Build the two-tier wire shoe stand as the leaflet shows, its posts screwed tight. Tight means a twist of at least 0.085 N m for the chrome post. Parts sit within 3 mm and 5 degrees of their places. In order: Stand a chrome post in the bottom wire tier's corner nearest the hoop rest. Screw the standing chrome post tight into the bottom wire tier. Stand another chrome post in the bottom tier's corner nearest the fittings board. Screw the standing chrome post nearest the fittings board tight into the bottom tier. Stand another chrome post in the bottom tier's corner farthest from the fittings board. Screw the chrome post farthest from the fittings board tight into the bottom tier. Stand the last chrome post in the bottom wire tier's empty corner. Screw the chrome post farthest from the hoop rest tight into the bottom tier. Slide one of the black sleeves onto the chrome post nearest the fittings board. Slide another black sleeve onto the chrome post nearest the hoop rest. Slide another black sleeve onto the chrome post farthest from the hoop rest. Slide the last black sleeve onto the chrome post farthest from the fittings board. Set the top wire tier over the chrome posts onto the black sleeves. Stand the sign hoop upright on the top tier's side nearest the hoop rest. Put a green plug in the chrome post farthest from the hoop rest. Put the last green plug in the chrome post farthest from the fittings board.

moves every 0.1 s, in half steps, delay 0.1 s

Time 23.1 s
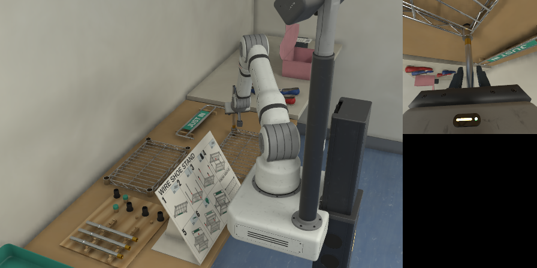C531 R528770755490566574401500486031e541653659

R501434496468500494500
R501452496463500495500
R501468496460500495500
R501478496457500495500
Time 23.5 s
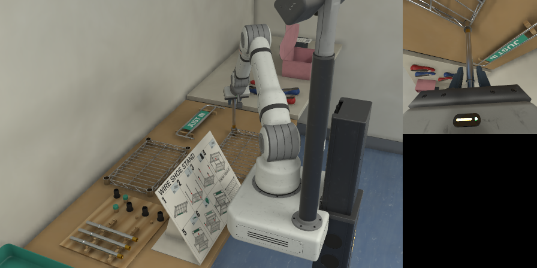C531 R528756754492581558401500487031e541643653

R501482496457500495500
R502482494458500494500
R501478493460500495500
R501478493461502496500
